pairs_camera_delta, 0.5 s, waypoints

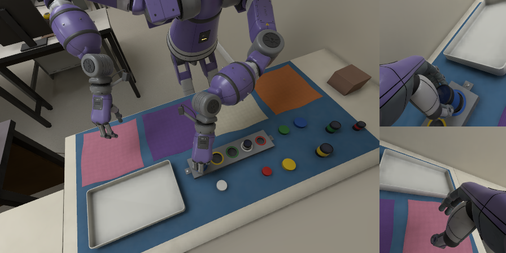R -272 3 662, 9 53 84, -19 84 -51, 50, tips 15 14 125, 24 79 126, 6 79 126, -10 40 66. L 37 124 643, 9 53 84, 14 -84 52, 37, tips 15 -20 124, 24 -71 125, 6 -72 125, -10 -43 56. Base. Camera 674, -9 -53 -84

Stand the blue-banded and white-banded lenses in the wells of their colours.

R: position x=+0 y=+0 z=+0 grip=+1 thumb thumb_x=+0 thumb_y=+0 thumb_z=+0 index index_x=+0 index_y=+0 index_z=+0 ring ring_x=+0 ring_y=+0 ring_z=+0 | L: position x=+1 y=+5 z=+8 grip=-14 thumb thumb_x=+1 thumb_y=-18 thumb_z=-4 index index_x=-2 index_y=+9 index_z=-2 middle middle_x=+0 middle_y=+8 middle_z=-3 ring ring_x=+0 ring_y=+0 ring_z=+0 | base forward=+0 left=+0 turn_left=+0.0
